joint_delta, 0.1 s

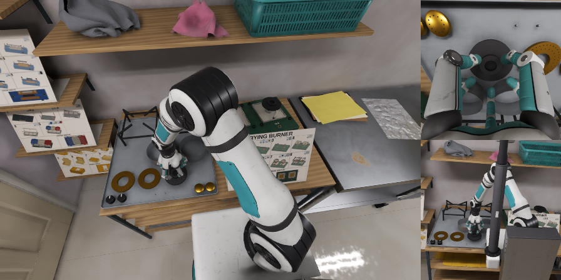R joints -38 39 111 0 30 1, 445 301 94, 0 0 -100, 81 59 0, 68, tips 0 -42 146, 40 -13 147, 24 34 146, -24 34 146, -39 -13 147. Torso joints 839. Base. Camera 14 179 896, 59 -8 -81, -14 -99 0

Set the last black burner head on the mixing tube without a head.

R501529490500480498501t500500500i500500500m500500500r500500500l501500500 B500500500
